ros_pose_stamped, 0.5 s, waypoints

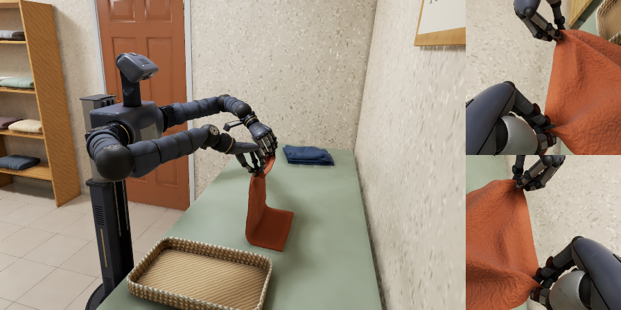R 596 -111 278, 52 -1 -86, 53 79 31, 2, tips 16 37 125, 23 54 127, 5 55 126, -12 47 122, -28 49 109. L 599 93 279, 52 -1 -86, -41 87 -26, 0, tips 16 -37 125, 21 -51 126, 5 -51 125, -12 -47 122, -28 -49 109. Base. Camera 784 -1120 691, -25 91 -33, 96 27 2
right_pose: {position: {x: 0.5957, y: -0.1113, z: 0.2781}, orientation: {x: 0.311, y: 0.912, z: 0.081, w: 0.256}}
right_gripper: {position: 0.0025}
right_thumb: {thumb_x: 0.0159, thumb_y: 0.0369, thumb_z: 0.1252}
right_index: {index_x: 0.0225, index_y: 0.0540, index_z: 0.1267}
right_middle: {middle_x: 0.0048, middle_y: 0.0549, middle_z: 0.1263}
right_ring: {ring_x: -0.0123, ring_y: 0.0467, ring_z: 0.1219}
right_little: {little_x: -0.0275, little_y: 0.0486, little_z: 0.1093}
left_pose: {position: {x: 0.5991, y: 0.0934, z: 0.2788}, orientation: {x: -0.242, y: 0.932, z: -0.073, w: 0.258}}
left_gripper: {position: 0.0000}
left_thumb: {thumb_x: 0.0160, thumb_y: -0.0373, thumb_z: 0.1248}
left_index: {index_x: 0.0210, index_y: -0.0509, index_z: 0.1258}
left_middle: {middle_x: 0.0048, middle_y: -0.0515, middle_z: 0.1252}
left_ring: {ring_x: -0.0125, ring_y: -0.0469, ring_z: 0.1215}
left_little: {little_x: -0.0280, little_y: -0.0493, little_z: 0.1094}
base: {forward: 0.0000, left: 0.0000, turn_left: 0.000}

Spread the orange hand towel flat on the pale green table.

right_pose: {position: {x: 0.5241, y: -0.1102, z: 0.2090}, orientation: {x: 0.318, y: 0.931, z: 0.053, w: 0.169}}
right_gripper: {position: 0.0000}
right_thumb: {thumb_x: 0.0194, thumb_y: 0.0714, thumb_z: 0.1087}
right_index: {index_x: 0.0193, index_y: 0.0338, index_z: 0.1178}
right_middle: {middle_x: 0.0047, middle_y: 0.0443, middle_z: 0.1210}
right_ring: {ring_x: -0.0121, ring_y: 0.0474, ring_z: 0.1214}
right_little: {little_x: -0.0275, little_y: 0.0493, little_z: 0.1093}
left_pose: {position: {x: 0.5278, y: 0.0952, z: 0.2097}, orientation: {x: -0.247, y: 0.953, z: -0.046, w: 0.169}}
left_thumb: {thumb_x: 0.0193, thumb_y: -0.0708, thumb_z: 0.1086}
left_index: {index_x: 0.0194, index_y: -0.0312, index_z: 0.1163}
left_middle: {middle_x: 0.0050, middle_y: -0.0423, middle_z: 0.1204}
